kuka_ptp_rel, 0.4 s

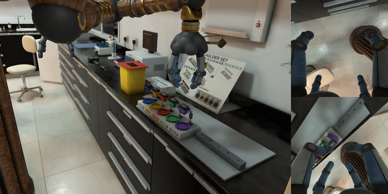R joints -22 92 80 135 84 96 -79, 401 -507 261, 3 -2 -100, -83 56 -4, 60, tips 0 -40 179, 40 0 179, 0 40 179, -40 0 179. L joints 66 105 -87 132 -77 83 -25, 508 267 263, 0 0 -100, 0 -100 0, 195, tips 0 110 179, 110 0 179, 0 -110 179, -110 0 179. Torso joints 376. Base. Camera -336 -696 506, 83 40 -39, 45 -89 4

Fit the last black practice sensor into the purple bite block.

END
